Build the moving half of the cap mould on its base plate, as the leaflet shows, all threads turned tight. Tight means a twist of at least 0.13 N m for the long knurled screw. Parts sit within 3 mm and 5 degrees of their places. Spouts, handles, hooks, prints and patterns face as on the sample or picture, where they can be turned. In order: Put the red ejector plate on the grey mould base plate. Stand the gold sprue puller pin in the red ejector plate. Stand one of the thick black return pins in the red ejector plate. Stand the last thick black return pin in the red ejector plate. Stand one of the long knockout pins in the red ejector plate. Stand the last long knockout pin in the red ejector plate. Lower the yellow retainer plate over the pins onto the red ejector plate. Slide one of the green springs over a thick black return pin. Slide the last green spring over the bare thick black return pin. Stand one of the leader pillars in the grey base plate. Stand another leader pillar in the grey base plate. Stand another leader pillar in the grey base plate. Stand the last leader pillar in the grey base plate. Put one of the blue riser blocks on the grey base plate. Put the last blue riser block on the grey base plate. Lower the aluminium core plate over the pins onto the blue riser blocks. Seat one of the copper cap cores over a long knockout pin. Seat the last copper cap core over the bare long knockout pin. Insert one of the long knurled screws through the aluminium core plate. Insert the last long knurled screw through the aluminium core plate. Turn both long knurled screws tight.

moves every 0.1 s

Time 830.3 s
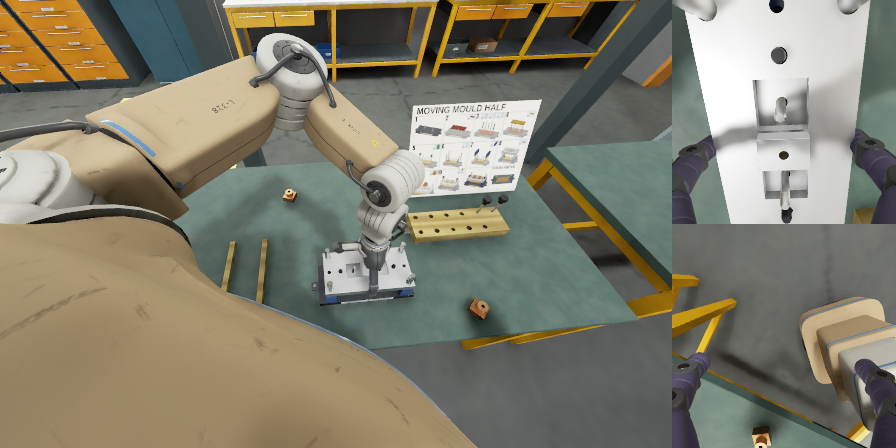C554 R621613224500600500417500444123t500430646i500569647e625526174 L518634308500600500492500600103t500560646i500441647e481536334 E535555

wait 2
L498499499t500469499i500548495
Lt500489501i500517501
Lt500501500i500499500
Lt500503500i500497500
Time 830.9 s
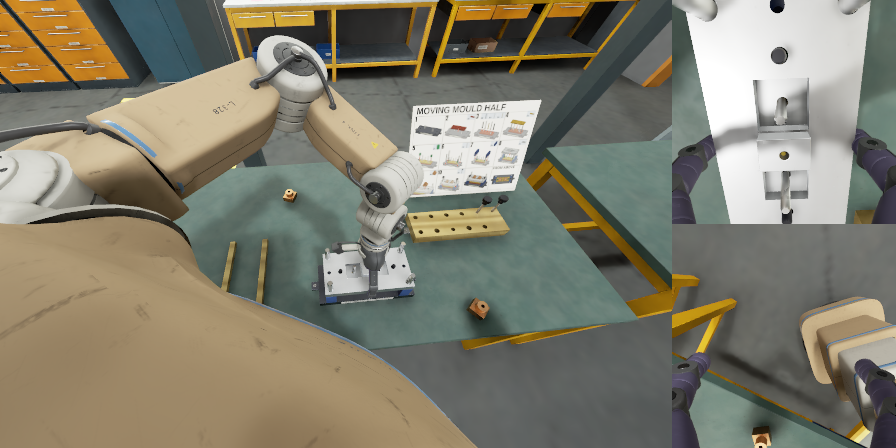C554 R621613224500600500417500444123t500430646i500569647e625526175 L517635308500600500492500600106t500561646i500440647e481536334 E535555

Lt500504500i500495500
Lt500510499i500490500
L499499500t500508500i500493500
Lt500504500i500497500
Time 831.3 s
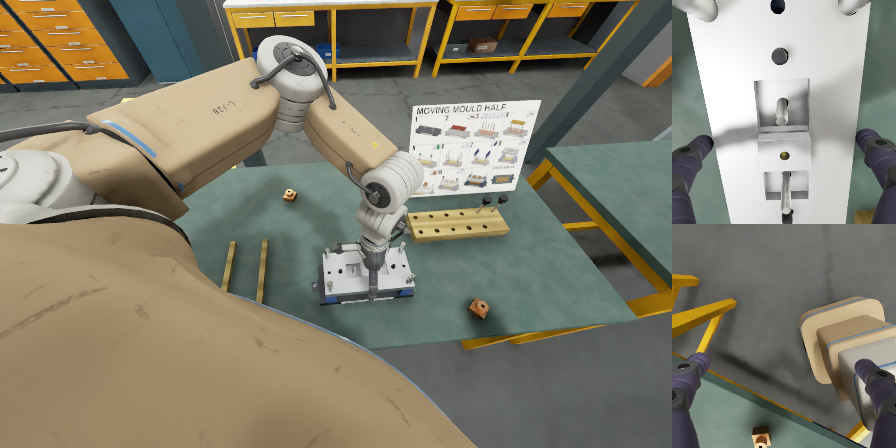C554 R621613224500600500417500444123t500430646i500569647e625526175 L518635308500600500492500600124t500571646i500430646e481536334 E535555

Lt500499500
Lt500498500
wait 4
L498497500
L498489500e501490500
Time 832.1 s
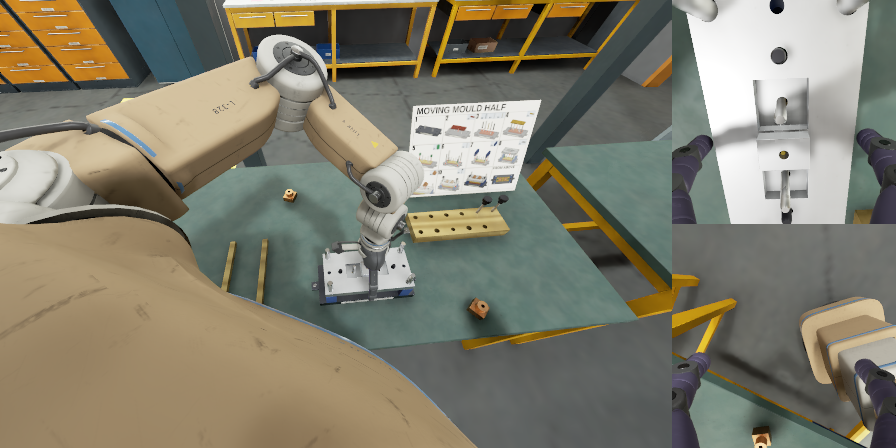C554 R621613224500600500417500444123t500430646i500569647e625526175 L517634308500600500492500600122t500570646i500431647e481536334 E535555

L499480500
L499477499
L498477499
L499477500
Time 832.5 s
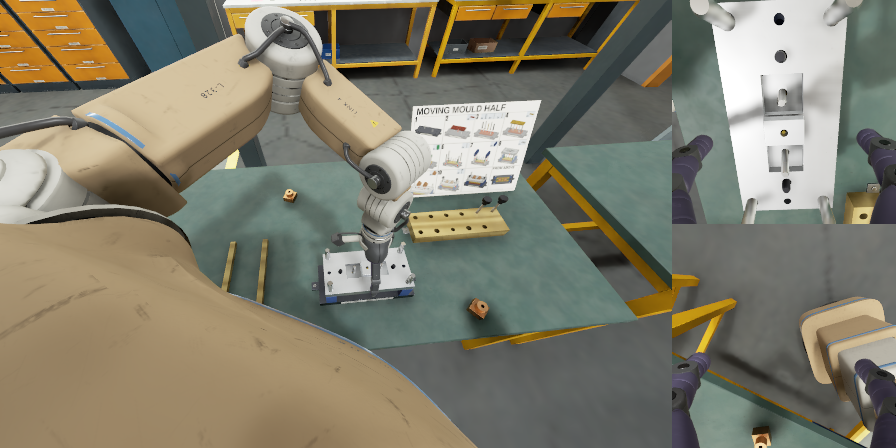C554 R621613224500600500417500444123t500430646i500569647e625526175 L517625308500600500492500600122t500570646i500431647e480530335 E535555

L498478500
L499486500
L499495499
hold
